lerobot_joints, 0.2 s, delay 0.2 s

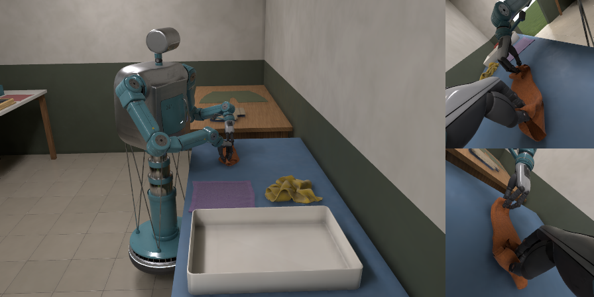R joints 45 15 -71 92 47 -48 -8, 399 86 30, 4 13 -99, 28 95 14, 5, tips 15 31 125, 21 54 125, 4 49 125. L joints -12 19 15 124 56 -83 -50, 323 260 43, 3 -5 -100, -60 80 -6, 0, tips 15 -36 125, 21 -51 126, 2 -49 125. Torso joints 344. Base. Camera 1241 -1480 791, -45 81 -37, 88 48 -2
{"right_j1.pos": 44.9, "right_j2.pos": 15.3, "right_j3.pos": -71.2, "right_j4.pos": 92.3, "right_j5.pos": 47.2, "right_j6.pos": -47.5, "right_j7.pos": -7.9, "right_grip.pos": 5, "right_thumb_x.pos": 14.7, "right_thumb_y.pos": 31.1, "right_thumb_z.pos": 124.7, "right_index_x.pos": 20.9, "right_index_y.pos": 53.7, "right_index_z.pos": 125.1, "right_middle_x.pos": 4.4, "right_middle_y.pos": 48.8, "right_middle_z.pos": 125.3, "left_j1.pos": -12.5, "left_j2.pos": 19.3, "left_j3.pos": 14.6, "left_j4.pos": 124.4, "left_j5.pos": 55.5, "left_j6.pos": -83.3, "left_j7.pos": -49.9, "left_grip.pos": 0, "left_thumb_x.pos": 15.1, "left_thumb_y.pos": -35.8, "left_thumb_z.pos": 124.9, "left_index_x.pos": 21.1, "left_index_y.pos": -50.6, "left_index_z.pos": 125.7, "left_middle_x.pos": 1.9, "left_middle_y.pos": -48.6, "left_middle_z.pos": 124.7, "t1.pos": 344.1, "forward.pos": 0.0, "left.pos": 0.0, "turn_left.pos": 0.0}

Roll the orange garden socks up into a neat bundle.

{"right_j1.pos": 46.1, "right_j2.pos": 14.7, "right_j3.pos": -70.5, "right_j4.pos": 94.1, "right_j5.pos": 47.1, "right_j6.pos": -50.2, "right_j7.pos": -6.1, "right_grip.pos": 0, "right_thumb_x.pos": 18.6, "right_thumb_y.pos": 65.2, "right_thumb_z.pos": 109.2, "right_index_x.pos": 18.9, "right_index_y.pos": 31.6, "right_index_z.pos": 114.7, "right_middle_x.pos": 4.8, "right_middle_y.pos": 39.7, "right_middle_z.pos": 119.6, "left_j1.pos": -12.5, "left_j2.pos": 19.3, "left_j3.pos": 14.6, "left_j4.pos": 124.4, "left_j5.pos": 55.5, "left_j6.pos": -83.3, "left_j7.pos": -49.9, "left_grip.pos": 0, "left_thumb_x.pos": 19.2, "left_thumb_y.pos": -71.0, "left_thumb_z.pos": 108.3, "left_index_x.pos": 18.5, "left_index_y.pos": -27.4, "left_index_z.pos": 113.7, "left_middle_x.pos": 4.7, "left_middle_y.pos": -39.5, "left_middle_z.pos": 119.7, "t1.pos": 344.2, "forward.pos": 0.0, "left.pos": 0.0, "turn_left.pos": 0.0}
